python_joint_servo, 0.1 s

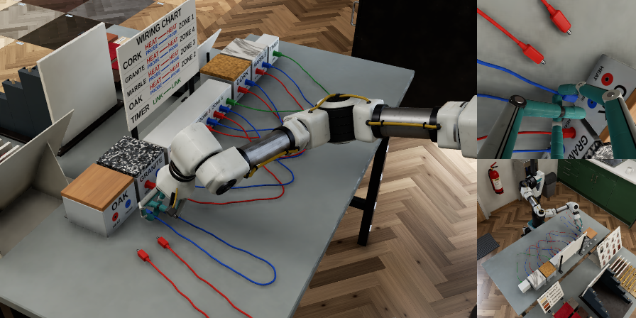R joints 74 19 -76 88 45 -91 76, 749 -40 42, 44 -10 -89, 87 -19 45, 24, tips 0 37 173, 7 5 200, -7 5 200. Torso joints 330. Base. Camera 246 740 936, 28 -73 -62, -93 -36 0
arm.servo_j([1.285, 0.324, -1.324, 1.538, 0.779, -1.585, 1.335])
arm.gripper.move(0.024)
arm.move_thumb(0.000, 0.037, 0.173)
arm.move_index(0.007, 0.005, 0.200)
arm.move_middle(-0.007, 0.005, 0.200)
torso.move(0.330)
base.move(0.000, 0.000, 0.000)

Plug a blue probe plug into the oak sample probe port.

arm.servo_j([1.296, 0.361, -1.313, 1.552, 0.811, -1.540, 1.225])
arm.gripper.move(0.025)
arm.move_thumb(0.000, 0.037, 0.172)
arm.move_index(-0.009, 0.004, 0.194)
arm.move_middle(0.009, 0.003, 0.194)
